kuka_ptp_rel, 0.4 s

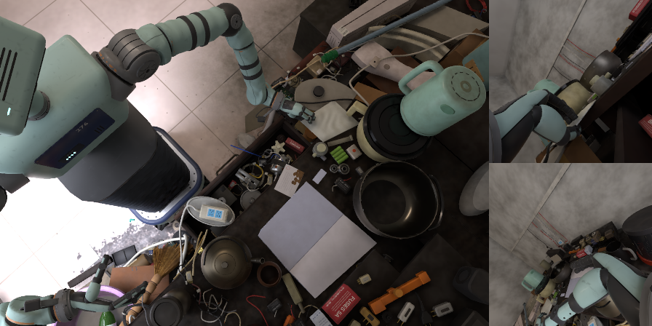R joints 35 64 -11 129 -98 45 -104, 424 -107 393, -16 98 -9, 97 14 -21, 81, tips 13 -10 103, 18 89 104, 3 90 105. L joints 7 74 -56 83 95 70 -43, 424 572 4, 72 29 -64, -59 -24 -77, 7, tips 13 -30 102, 17 -48 105, 3 -52 105. Torso joints 254. Camera 543 139 1135, -15 14 -98, 70 71 0

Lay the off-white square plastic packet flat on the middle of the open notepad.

R: PTP_REL {A1 -0.04, A2 0.01, A3 0.05, A4 -0.01, A5 0.07, A6 0.01, A7 -0.06}
L: PTP_REL {A1 -0.43, A2 1.10, A3 0.36, A4 1.59, A5 0.64, A6 0.24, A7 -0.68}
L: GRIP(0.0)
L: SET_thumb({thumb_x -0.6, thumb_y 1.1, thumb_z 0.8})
L: SET_index({index_x 0.1, index_y 1.5, index_z -1.2})
L: SET_middle({middle_x 0.1, middle_y 2.6, middle_z -1.7})
